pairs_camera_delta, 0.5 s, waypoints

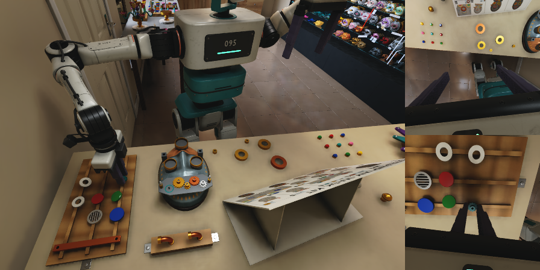R -278 145 657, -3 71 71, -4 -71 71, 23. L 331 -273 621, -4 71 70, -93 24 -29, 128. Base. Camera 610, 4 -71 -70

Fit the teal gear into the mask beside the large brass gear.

R: position x=+0 y=+0 z=+0 rotation rx=+0.0 ry=+0.1 rz=+0.1 grip=-15 | base forward=+0 left=+0 turn_left=+0.0
